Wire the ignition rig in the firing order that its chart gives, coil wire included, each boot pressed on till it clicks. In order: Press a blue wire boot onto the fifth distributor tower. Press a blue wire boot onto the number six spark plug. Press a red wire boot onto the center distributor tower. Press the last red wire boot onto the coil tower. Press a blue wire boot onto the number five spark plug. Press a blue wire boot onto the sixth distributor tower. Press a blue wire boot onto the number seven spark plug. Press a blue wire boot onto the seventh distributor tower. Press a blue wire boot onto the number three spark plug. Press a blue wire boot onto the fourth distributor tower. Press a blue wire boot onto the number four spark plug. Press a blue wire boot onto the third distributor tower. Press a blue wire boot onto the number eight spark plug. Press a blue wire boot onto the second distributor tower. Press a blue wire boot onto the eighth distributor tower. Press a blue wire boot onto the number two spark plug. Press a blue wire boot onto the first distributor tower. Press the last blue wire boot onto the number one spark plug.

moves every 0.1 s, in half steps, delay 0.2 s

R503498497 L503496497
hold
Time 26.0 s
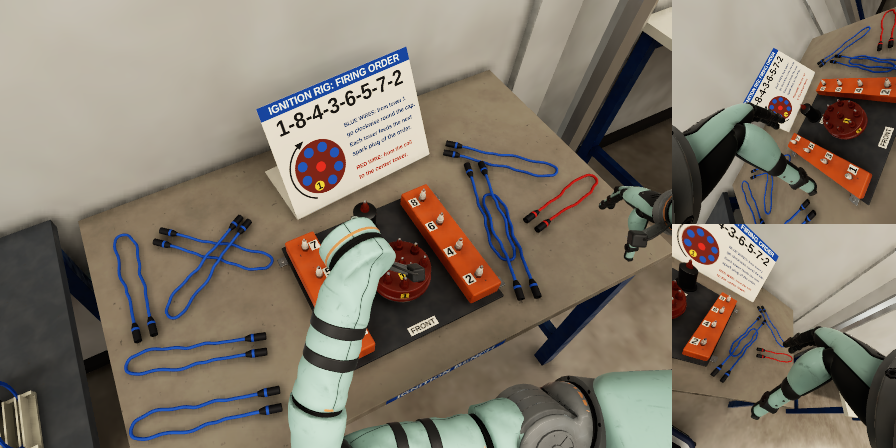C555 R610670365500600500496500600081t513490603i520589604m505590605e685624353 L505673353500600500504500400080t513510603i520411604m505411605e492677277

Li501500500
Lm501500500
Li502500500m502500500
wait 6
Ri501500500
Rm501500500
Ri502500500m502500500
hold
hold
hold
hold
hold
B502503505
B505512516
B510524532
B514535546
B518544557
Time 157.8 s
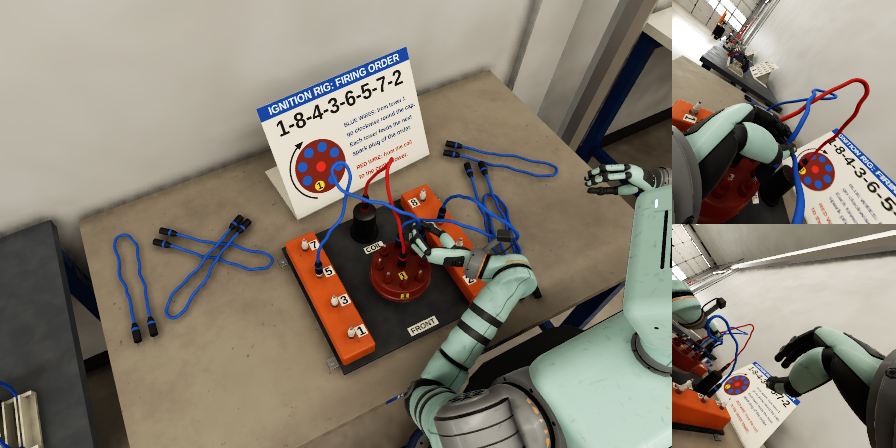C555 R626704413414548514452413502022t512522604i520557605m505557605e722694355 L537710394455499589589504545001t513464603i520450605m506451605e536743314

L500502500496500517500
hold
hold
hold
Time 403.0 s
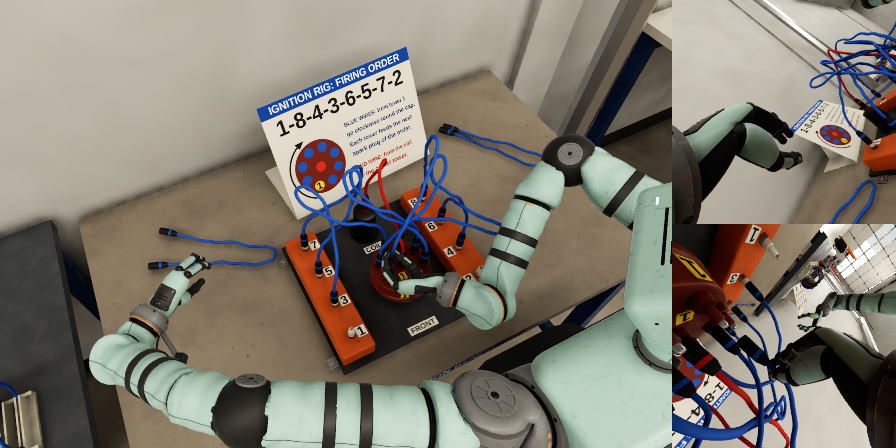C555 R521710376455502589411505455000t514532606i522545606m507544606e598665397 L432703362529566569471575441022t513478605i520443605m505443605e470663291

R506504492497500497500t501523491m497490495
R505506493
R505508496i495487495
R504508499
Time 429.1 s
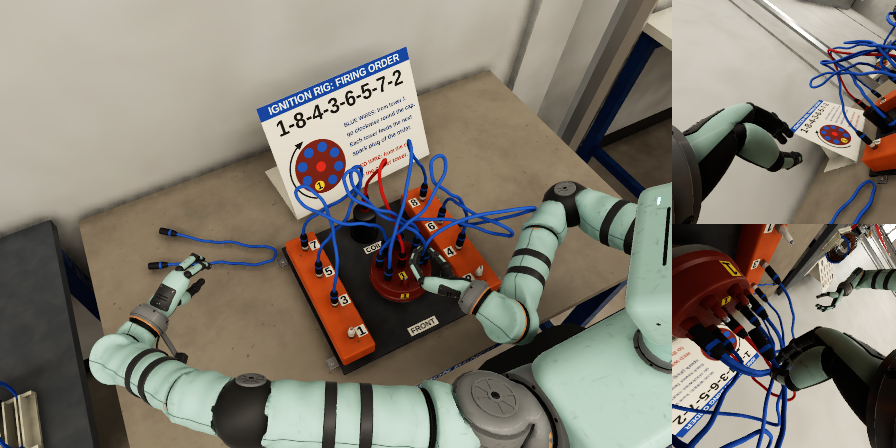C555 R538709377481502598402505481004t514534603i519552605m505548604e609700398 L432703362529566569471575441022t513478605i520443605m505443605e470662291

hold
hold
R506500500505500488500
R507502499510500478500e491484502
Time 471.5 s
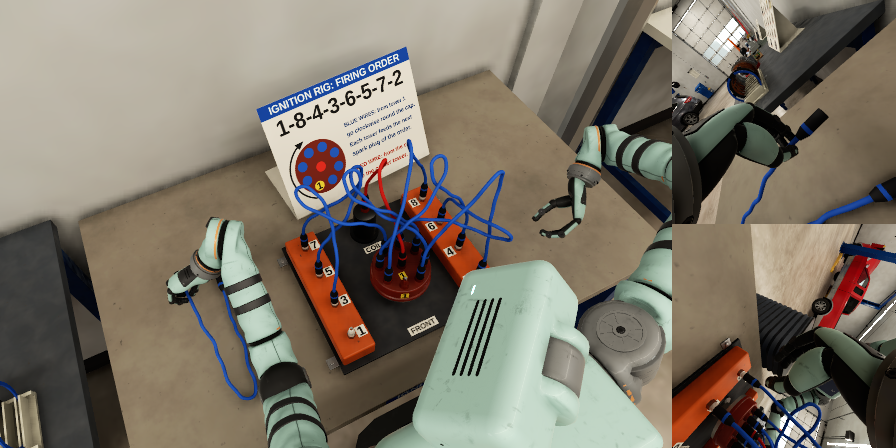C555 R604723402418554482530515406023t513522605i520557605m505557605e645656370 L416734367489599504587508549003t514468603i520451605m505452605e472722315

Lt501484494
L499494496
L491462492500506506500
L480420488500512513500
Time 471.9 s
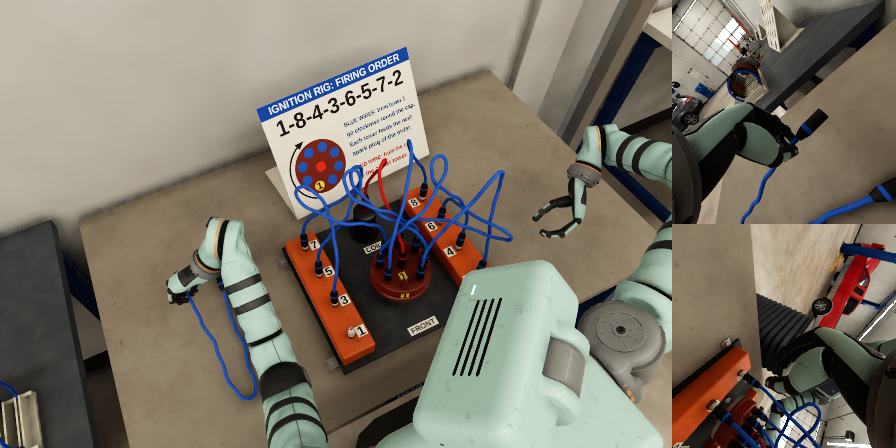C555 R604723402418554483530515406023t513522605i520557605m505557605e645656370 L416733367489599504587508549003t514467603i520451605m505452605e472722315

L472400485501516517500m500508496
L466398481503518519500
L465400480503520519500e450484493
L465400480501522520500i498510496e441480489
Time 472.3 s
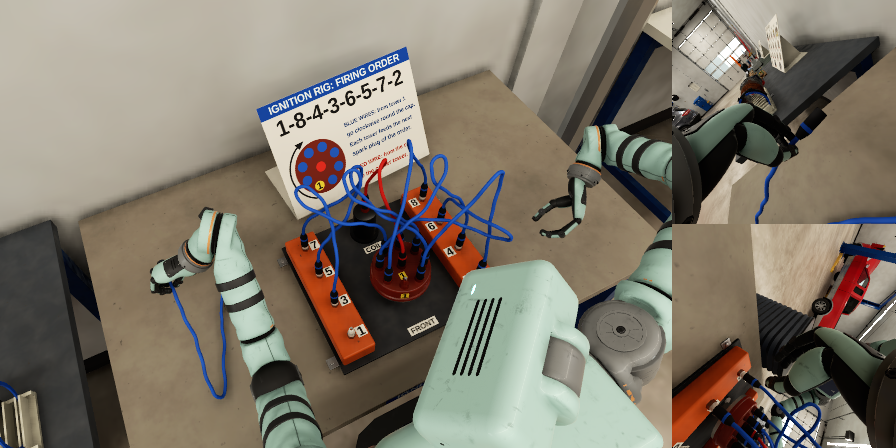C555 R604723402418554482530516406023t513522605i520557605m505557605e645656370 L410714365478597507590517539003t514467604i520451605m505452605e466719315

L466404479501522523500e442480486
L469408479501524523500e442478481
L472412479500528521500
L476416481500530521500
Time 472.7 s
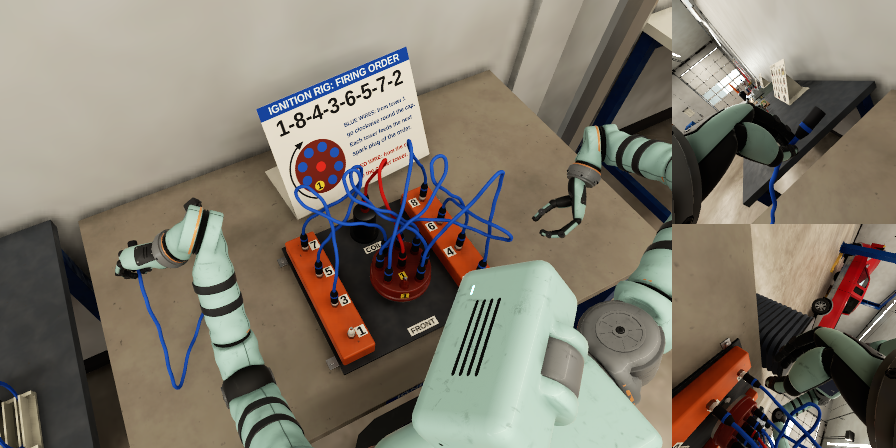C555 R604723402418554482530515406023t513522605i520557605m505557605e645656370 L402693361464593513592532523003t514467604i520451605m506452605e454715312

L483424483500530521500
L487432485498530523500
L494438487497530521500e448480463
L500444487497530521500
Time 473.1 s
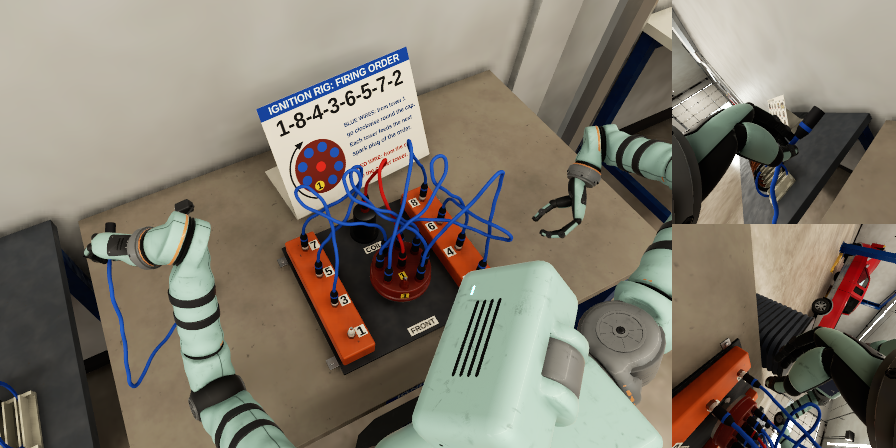C555 R604723402418554482530515406023t513522605i520557605m505557605e645656370 L398676358453586521588548502003t514467604i520451605m506452605e442710306

L507450489494530521500
L515454493494530521500
L523460494493530519500
L527466495493530519500
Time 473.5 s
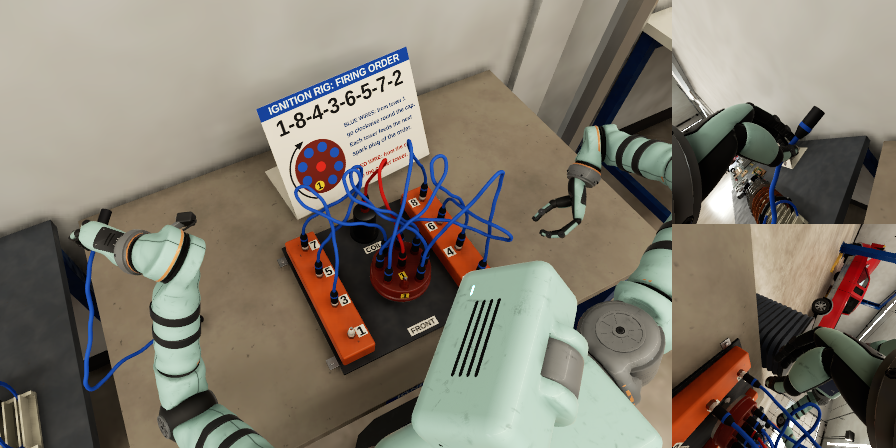C555 R604723402418554482530515406023t513522605i520557605m505557605e645656370 L399665357446579529577561480003t514468604i520451605m506453605e434706299

L534470497491530521500
L541474499488530520500e478486477
L547478500488530520500
L551482502488528520500
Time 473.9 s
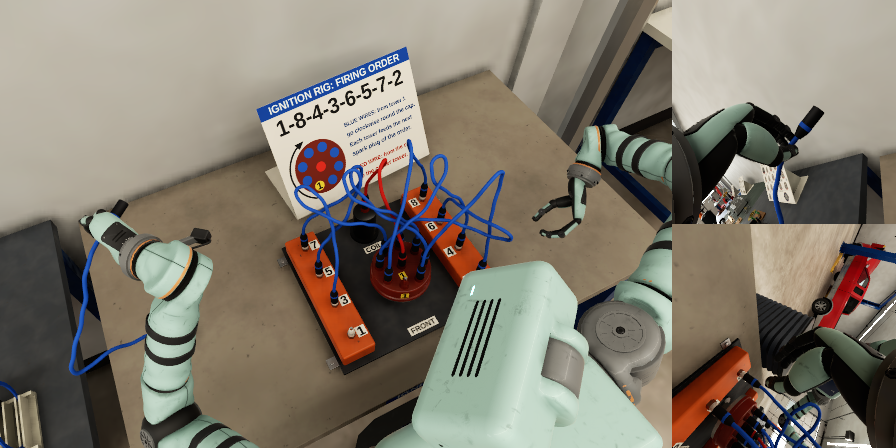C555 R604723402418554482530515406023t513522605i520557605m505557605e644657370 L407658357441572536560569459003t514468604i520451605m506453605e429704294

L558486504488528520500
L562490505485528520500
L569496507485526520500
L572498508487526522500e497490503
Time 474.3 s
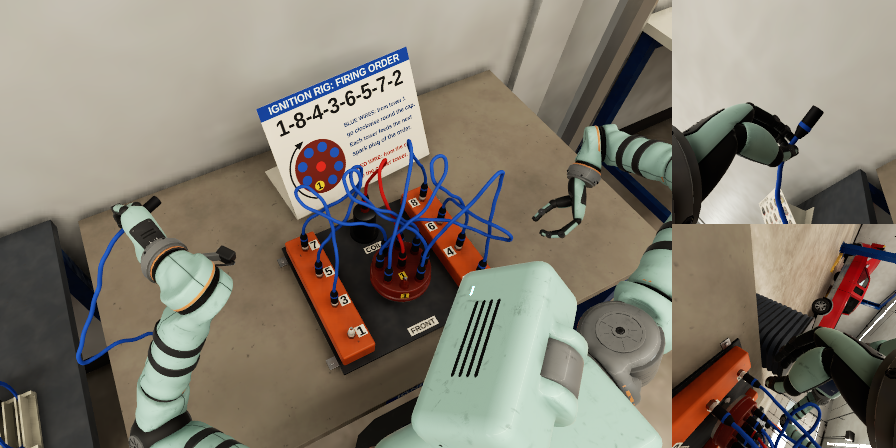C555 R604723402418554483530516406023t513522605i520557605m505557605e645657370 L420656359438566542538572442003t514468604i520451605m506453605e427702293

L577502508487526524500e498488504
L580506508487524524500e503492513
L581508510485524523500
L584510510485524523500
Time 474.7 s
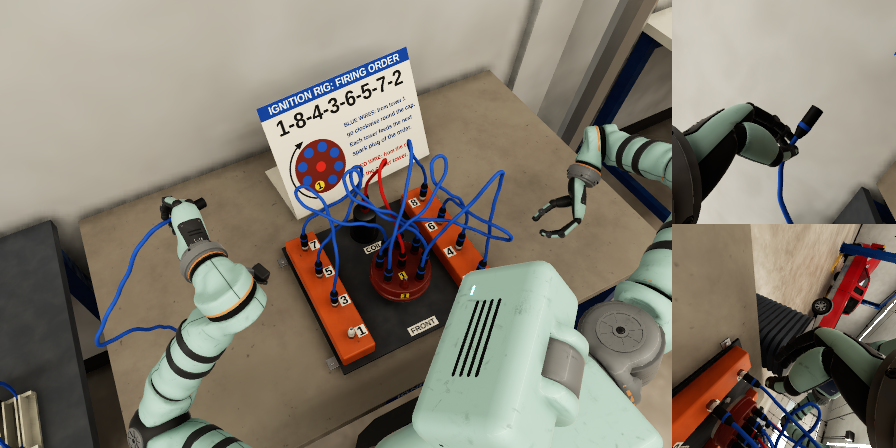C555 R604723402418554483530516406023t513522605i520557605m505557605e644656370 L436656361435559547512570429003t514468604i520451605m506453604e427700295

L586514509487522524500
L589518509488522526500
L590520508488522526500
L590522508489522525500e521492535
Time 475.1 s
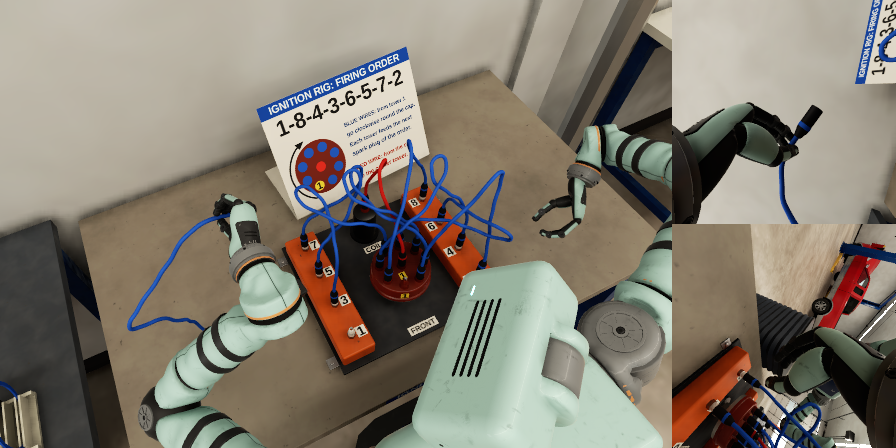C555 R604723402418554482530515406023t513522605i520557605m505557605e644656370 L456660365433552553487562422003t514468604i520451605m506453604e431699302

L590524508491522526500e523492533
L587528508491520526500e530494535
L590530508491520526500e531494537
L590532508492520528500e532492535
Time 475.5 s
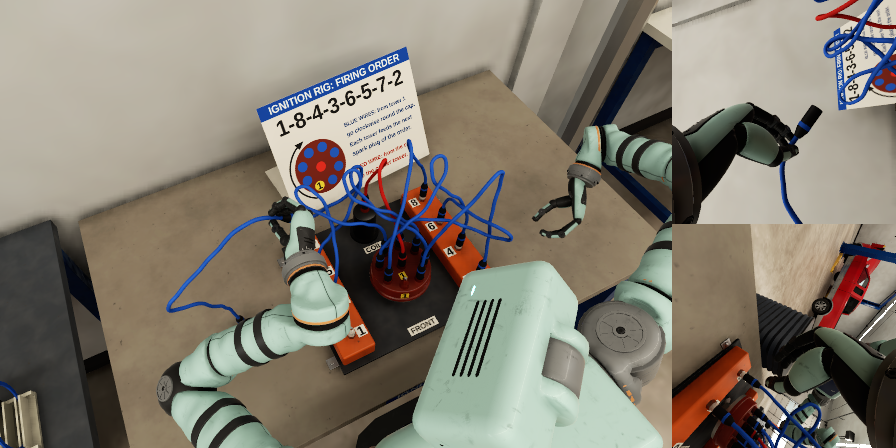C555 R604723402418554483530516406023t513522605i520557605m505557605e645656370 L476666367432542560463550422003t514468604i520451605m506453604e438698310

L589536506492520528500e530492532
L586538506493520526500
L583540506495520528500
L582544504495522528500
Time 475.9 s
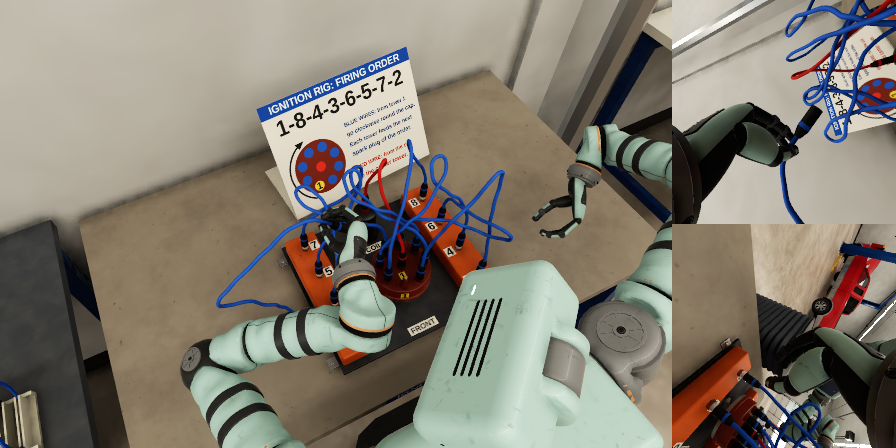C555 R604723402418554483530516406023t513522605i520557605m505557605e644656370 L496674370433531567443536426003t514467604i520450605m506453604e446697318

L581548503495522528500e527480527
L578550503498522528500e527476527
L572554502499522527500e525478523
L567560502499522527500e522480520
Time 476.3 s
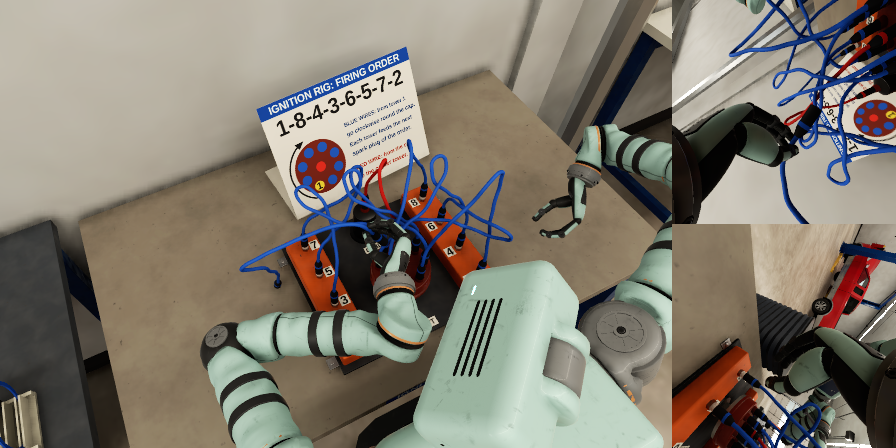C555 R604723402418554483530516406023t513522605i520557605m505557605e644656370 L514684372439518577426519436003t514467604i520450605m506453604e453694324

L555562501498522525500e518478516
L541562499499520524500e512478514
L527560498500518521500e506480510
L516556497500516518500e501486504
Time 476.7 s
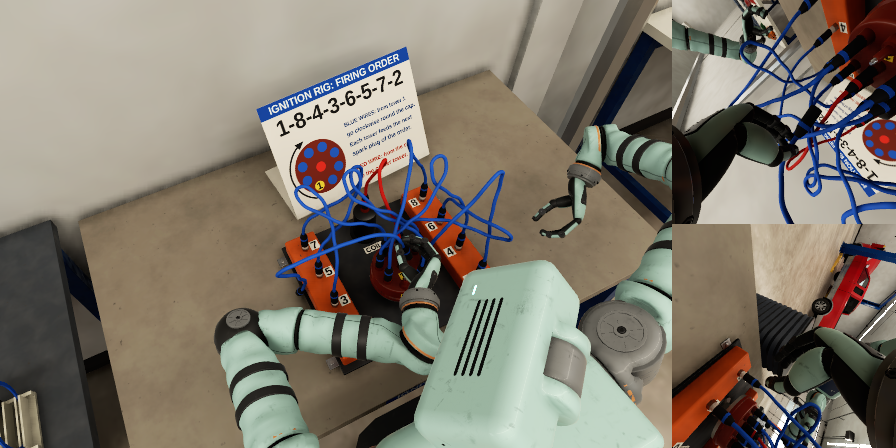C555 R604723402418554483530516406023t513522605i520557605m505557605e645656370 L527698373448507585415503448003t514467604i520450605m506453604e457691328

L507544496499510511500e501492502
L502534496498506504500
L500518497
L499504498
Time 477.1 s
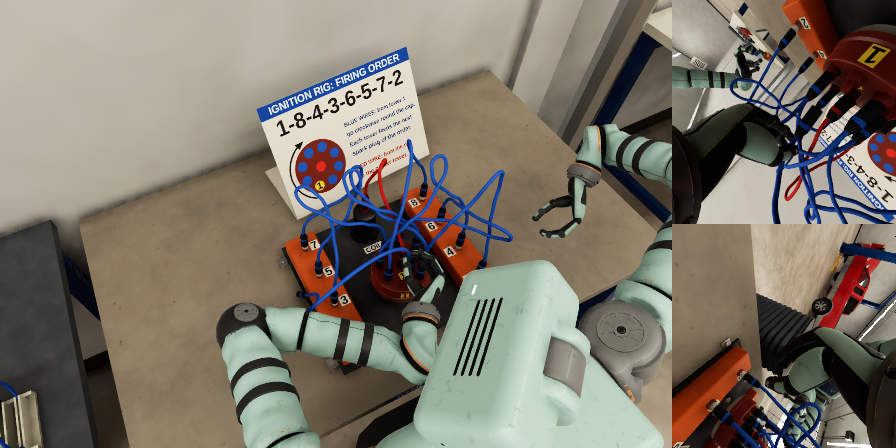C555 R604723402418554483530516406023t513522605i520557605m505557605e644656370 L530709373455502589411495455003t514467604i520450605m506453604e458690328

L499498498500500500500
hold
L499496496
hold
hold
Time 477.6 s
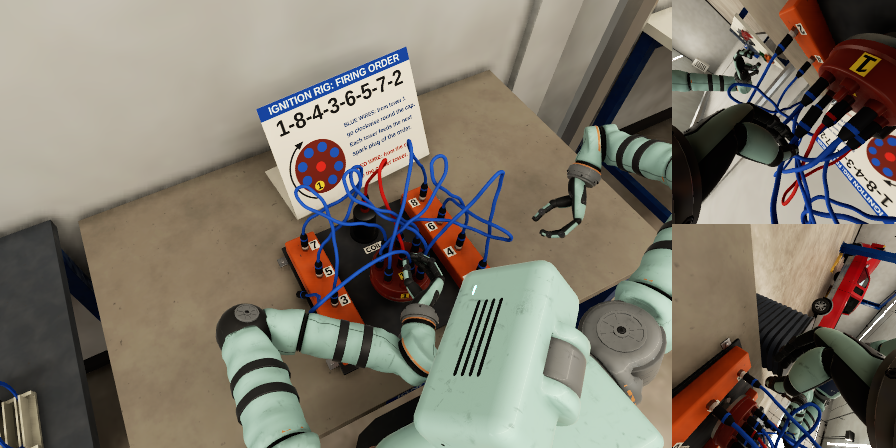C555 R604723402418554483530516406023t513522605i520557605m505557605e644656370 L530710373456502590410495456003t514467604i520450605m506453604e458690328

hold
L496500495498500504500
L492502494498500507500t500485494m499506497
L491504492498500507500
L492504491497500505500
L494504492497500505500
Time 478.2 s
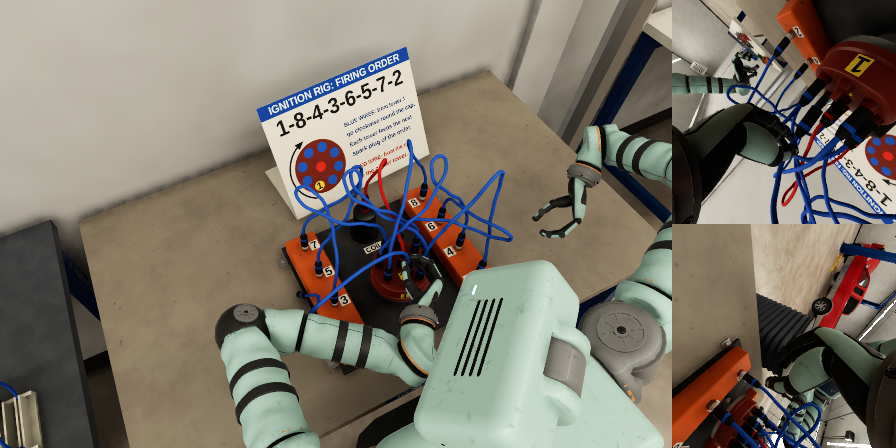C555 R604723402418554483530516406023t513522605i520557605m505557605e644656370 L529710372456502590411491456003t514467604i520450605m505453604e457690328

L496506495
L499508498
L500508497
L500508497
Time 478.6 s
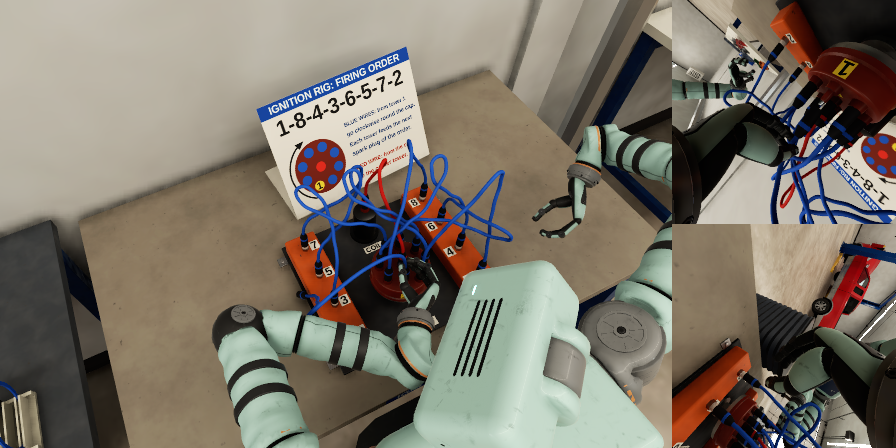C555 R604723402418554483530516406023t513522605i520557605m505557605e644656370 L528712372456502590411488456003t514467604i519450605m505453604e456690328

L502508499500500503500
L504506499498500507500
L507504499495500509500
L506504500495500509500
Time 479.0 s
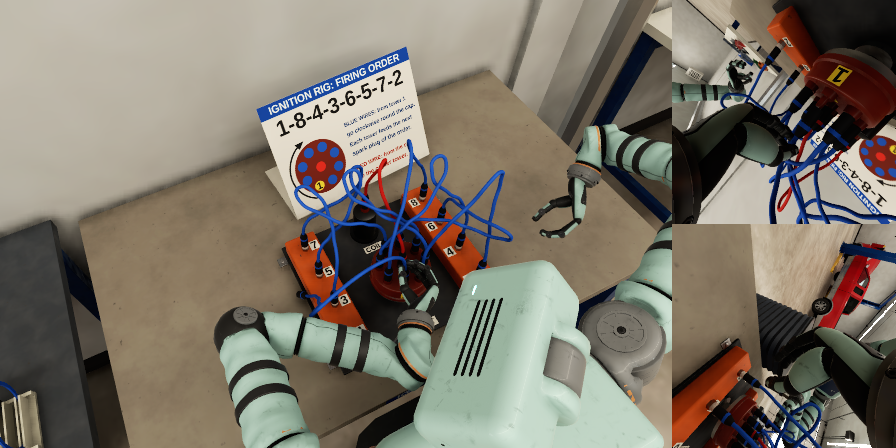C555 R604723402418554483530516406023t513522605i520557605m505557605e644656370 L529715372455502589411486456003t514467604i519450605m505453604e457691328

L506506500495500509500
L503508497495500507500e509492508
L500510497
L499510498
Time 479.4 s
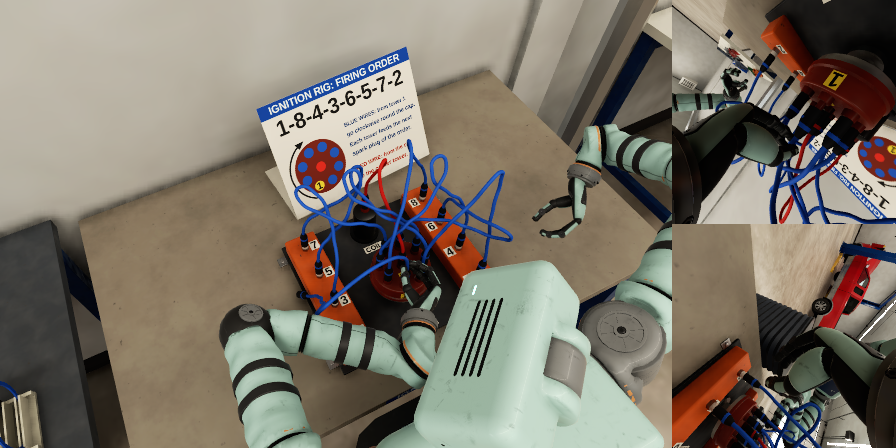C555 R604723402418554483530516406023t513522605i520557605m505557605e644656370 L530716372455502589412479457003t514467604i519450605m505453604e459690329

L499510498
L499512496
L499514496
L499516498
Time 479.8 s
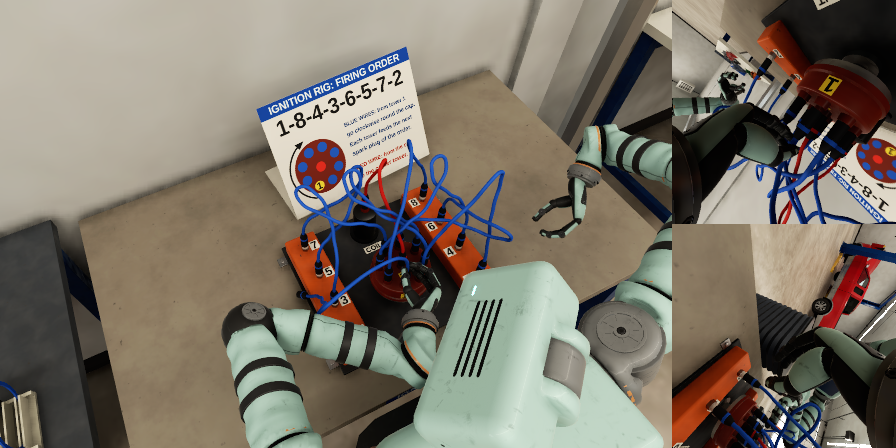C555 R604723402418554483530516406023t513522605i520557605m505557605e644657370 L530718373455502589413478457003t514467604i519450605m505453604e460691329

L499518498
L497516497
L497518497i499510497
Lt501485494
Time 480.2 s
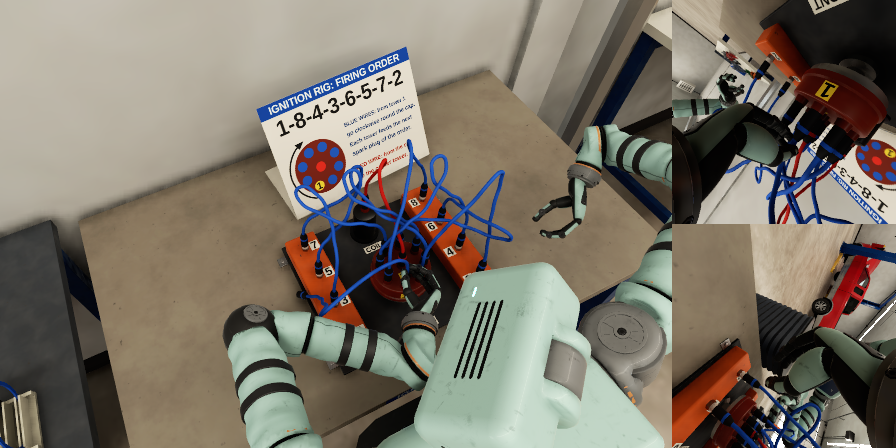C555 R604723402418554483530516406023t513522605i520557605m505557605e644657370 L530720373455501589413478457003t514468604i519451605m505454604e460692329

hold
hold
hold
hold
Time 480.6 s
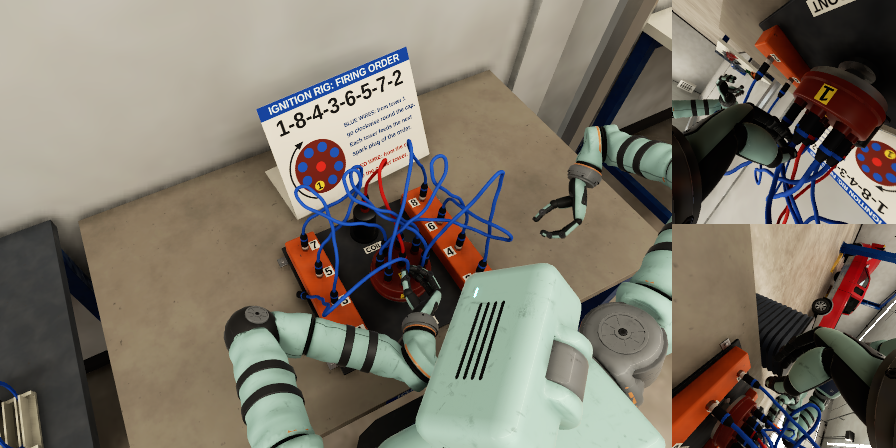C555 R604723402418554483530516406023t513522605i520557605m505557605e644657370 L531721373455501589412479457003t510469604i519452606m505454604e460692329

hold
L497504497
L497498497t504489496i500505498m500502499
Lt503501499i501497499m500494500
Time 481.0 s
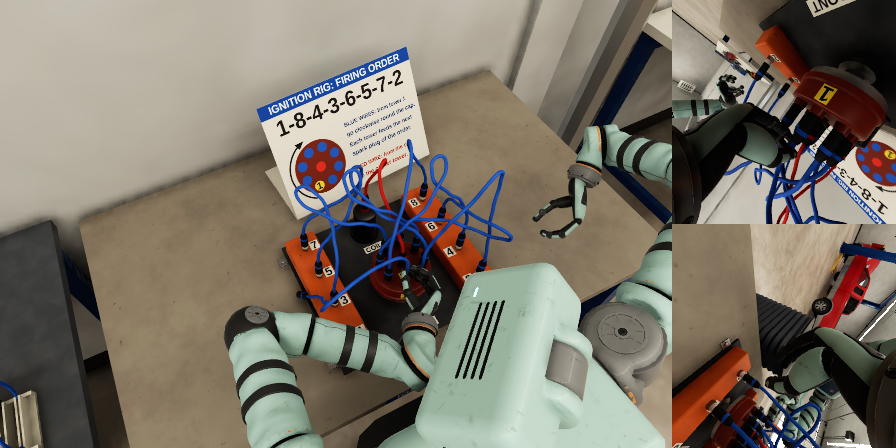C555 R604723402418554483530516406023t513522605i520557605m505557605e644657370 L531721373455501589412479457004t510469604i519451606m505454604e460692329

Lt502509500i501492499m501489501
L499502496500500500500t503510501i501491500m501488502
Lt502509501i501492500m500493501
Lt501504500i500497500
